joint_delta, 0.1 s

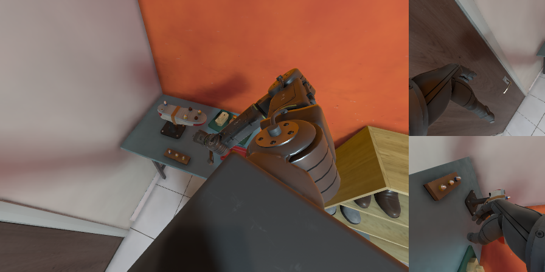R joints 46 73 -105 113 -22 -55 80, 393 -379 872, 22 -46 -86, 95 28 9, 27, tips 12 20 105, 20 59 106, 5 59 106, -8 33 56, -18 33 50. L joints 16 147 -2 75 150 -81 -10, 366 434 1553, 0 0 -100, -100 0 0, 81, tips 13 10 103, 18 -89 104, 3 -89 105, -11 -90 102, -24 -88 86. Torso joints 863. Base. Head -50 54. Camera 99 -56 1523, 38 -44 -81, -76 -65 0

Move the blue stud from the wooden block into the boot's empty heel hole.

R459407626460551491424501t500500500i500500500m500500500r500500500l500500500 L500500500499500499500500 B500500500
